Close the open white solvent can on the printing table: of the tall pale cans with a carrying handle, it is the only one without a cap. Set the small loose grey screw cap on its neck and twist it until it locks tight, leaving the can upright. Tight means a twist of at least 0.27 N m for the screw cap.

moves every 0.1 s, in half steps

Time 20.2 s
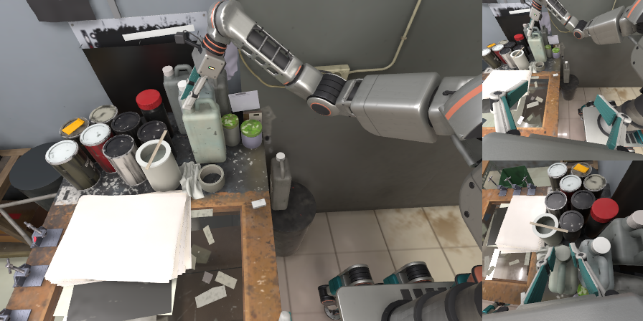C552 R446639415445582486474499596034e549631404 L522605262495557582598520492144e544629153

hold
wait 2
R500502500498514497500
R501504497498530497500
R501506497498542497500
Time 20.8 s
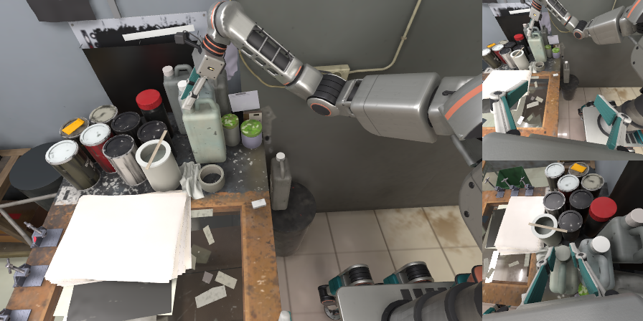C552 R446639415445583489479499598034e550631404 L522605262495557582598520492144e544629153

R501508497497546499500
R501508497497548499500
R501508497496548498500
R501508497498548497500
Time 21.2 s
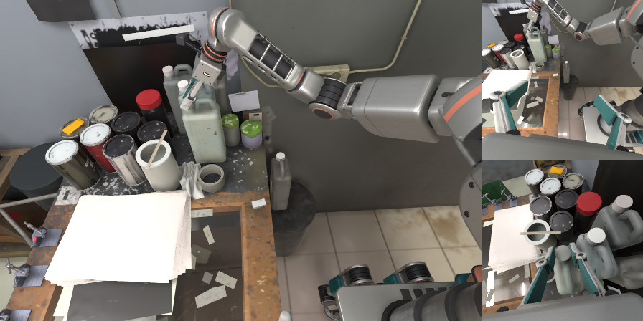C552 R446639415443582503505499600034e550634403 L522605261495557582598520492144e544629153

R499508496498548497500
R499508496499548498500e485512474
R499508496499548498500
R499508496497548499500
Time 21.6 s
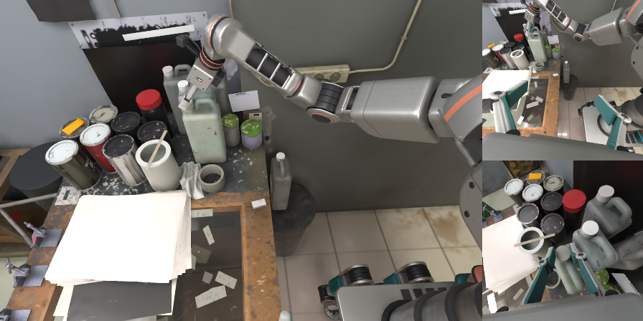C552 R446639415446582518531499595034e548635400 L522605262495557582598520492144e543629153

R499506496499548498500
R499504496499548498500
R498502497499546498500
R499502498497534499500
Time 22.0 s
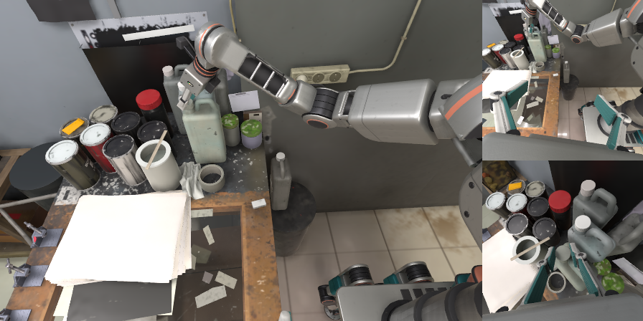C552 R446639415453583531554499584034e544635394 L522605262495557582598520492144e543629153

R499502498497520499500
hold
hold
hold
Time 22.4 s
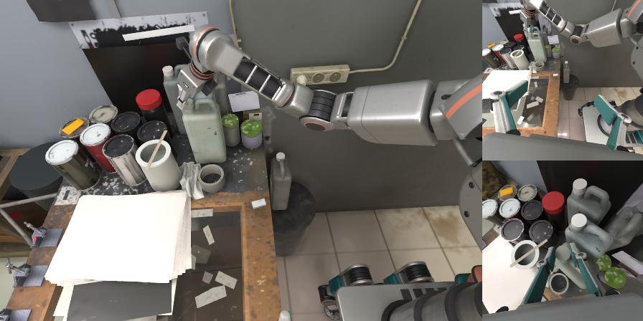C552 R446639415456583535561499579034e542635392 L522605262495557582598520492144e543629153

hold
R499502498500500500512
hold
hold
R500498500
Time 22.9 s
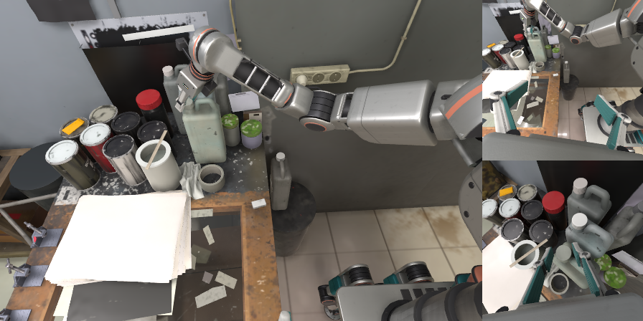C552 R446639414456583535561499579046e542635392 L522605262495557582598520492144e543629153

R500498500496486498500
R498498501493460493500
R496498505491430487500
R496498505489400481500
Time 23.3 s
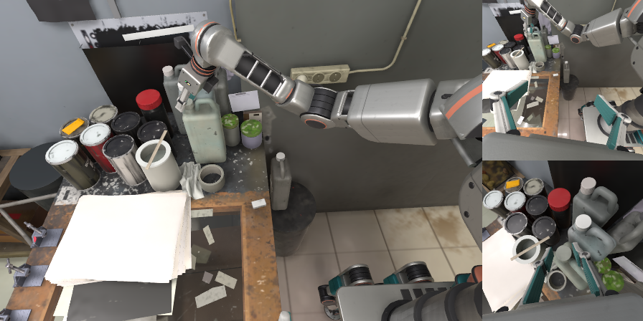C552 R445639414454585526548499588046e543634395 L522605261495557582598520492144e543629153

R496498505490382475500
R496498501493374473500
R496498498497372478500
R498498497500374486500
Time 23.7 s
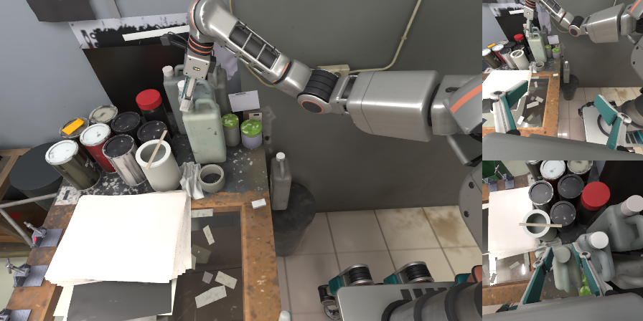C552 R445639415461592494485500599046e540621398 L522605262495557582598520492144e544629153

R499498496501384494500
R502498499502402499500
R502500499501422502500
R502500499501446502500
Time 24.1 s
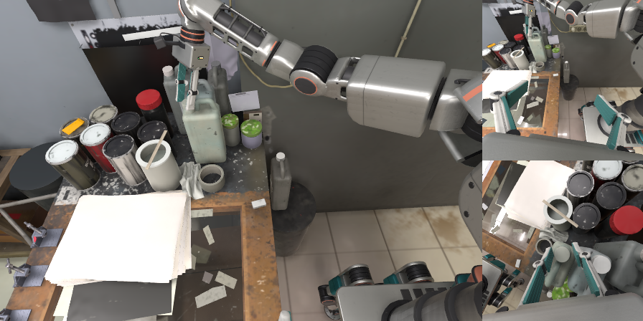C552 R444639415473593474433502575046e534603395 L522605262495557582598520492144e543629153

hold
hold
hold
hold
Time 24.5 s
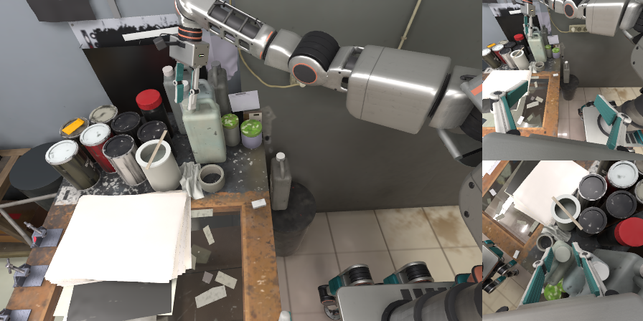C552 R445639414476593471424501565046e532596394 L522605262495557582598520492144e543629153

hold
R500500500500500500477
hold
hold
hold
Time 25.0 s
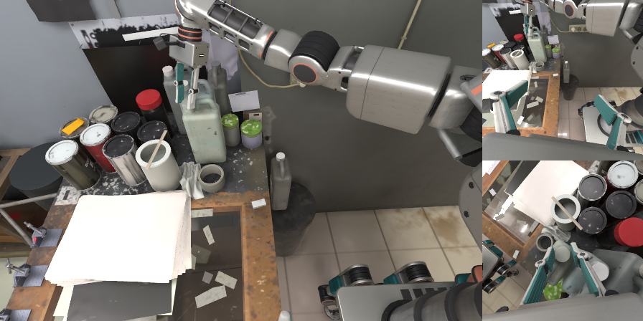C552 R445639415476593471424501565039e532595394 L522605262495557582598520492144e543629153

hold
hold
hold
R500502500500510500500
R500504500500526500500
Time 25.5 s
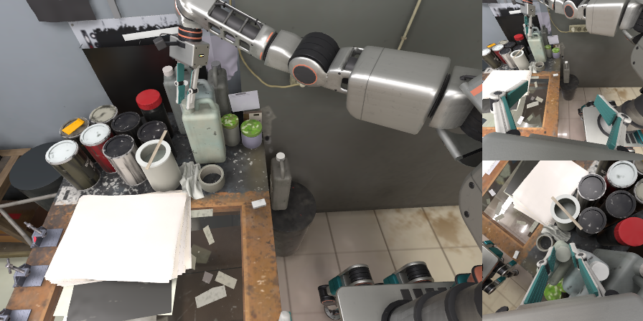C552 R445639414476593471425501567033e532596394 L522605261495557582598520492144e543629153

R502506499500544500500
R503508501500566500500
R503508501500586500500
R503508501499598498500
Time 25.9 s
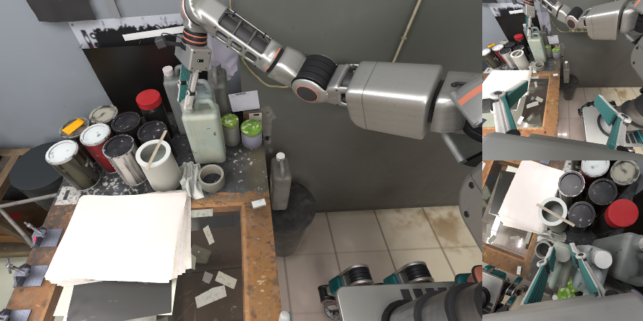C552 R444639415467593482454500589033e536612397 L522605262495557582598520492144e543629153

R503508501499604498500
R503510501499606498500e514558493
R502510499499606498500
R502510499499606498500
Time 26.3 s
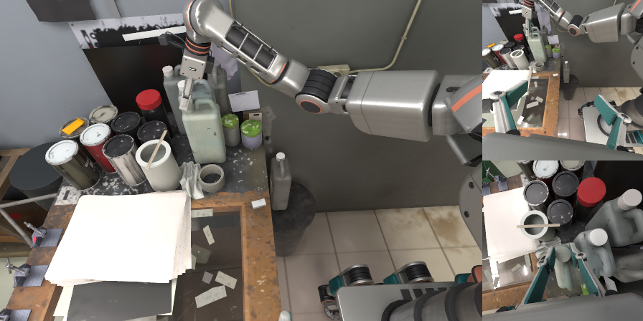C552 R445639415462593500501501600033e539622397 L522605262495557582598520492144e543629153

R502510499499606498500
R503510501499606498500
R503508501499604498500
R503506501500592500500
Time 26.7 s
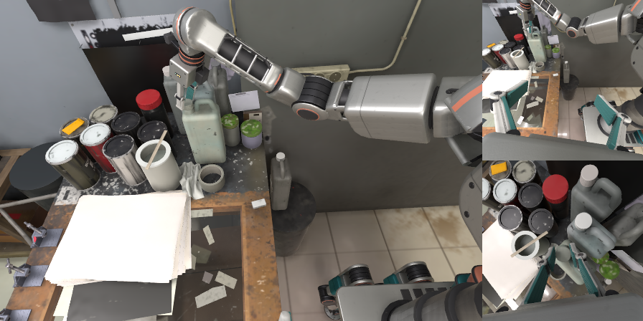C552 R445639415470593522561501580033e536623391 L522605261495557582598520492144e543629153

R503502501500574500500
R502502499500548500500
hold
R502502499
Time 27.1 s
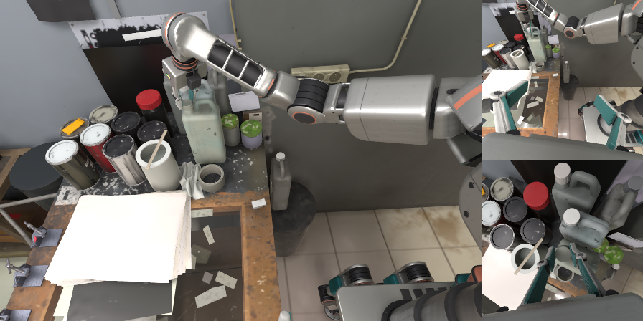C552 R445639415477593529579501561033e532621386 L522605262495557582598520492144e543629153

hold
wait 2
R502502499498500501512
hold
hold
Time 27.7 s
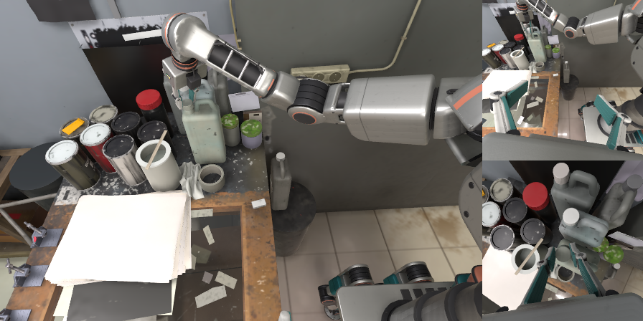C552 R445639415477593529580501561039e532621386 L522605262495557582598520492144e543629153

R500500500500500500500
R500500500500492500500
R500500500502464499500
R500498500502434499500
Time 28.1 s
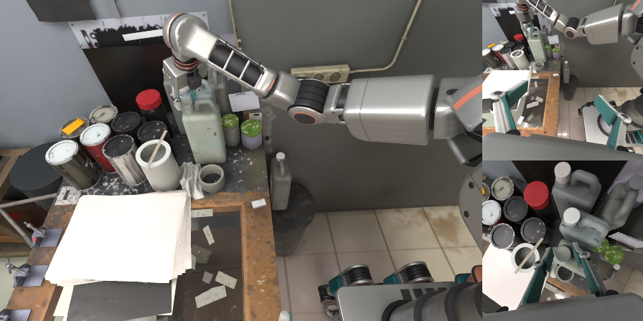C552 R445639415475593528577501564045e533622387 L522605261495557582598520492144e543629153

R500500500501406497500
R499500498501388497500
R499500498500380500500
R499500498500376500500
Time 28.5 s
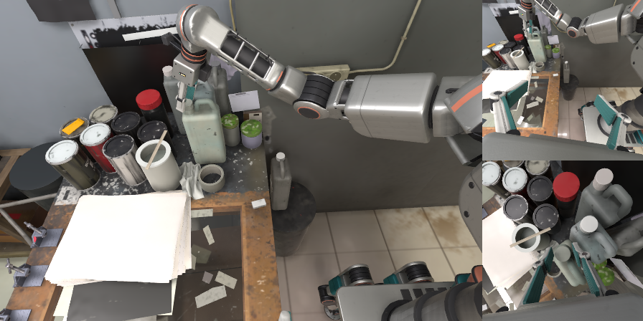C552 R445639415465593512532500595045e538623394 L522605262495557582598520492144e544629153

R499498498498374501500
R499498498498374501500
R501498497498374501500
R501498497499380503500
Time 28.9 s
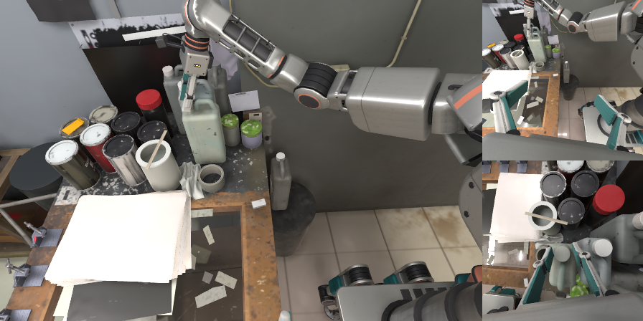C552 R445639414466593487465501594045e537616397 L522605262495557582598520492144e544629153

R502498499499396503500
R501500497499418503500
R502500499501448502500
R502500499
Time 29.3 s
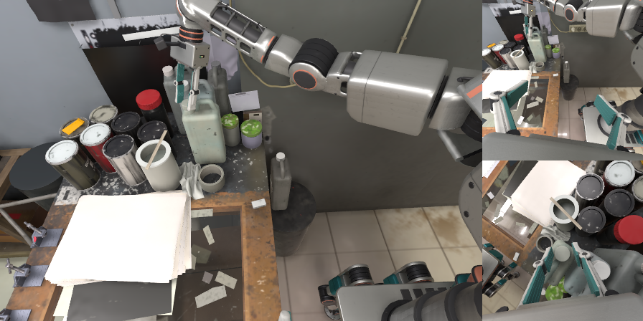C552 R445639414475592471427501568045e533598394 L522605262495557582598520492144e543629153

R501500502503490501500
hold
hold
hold
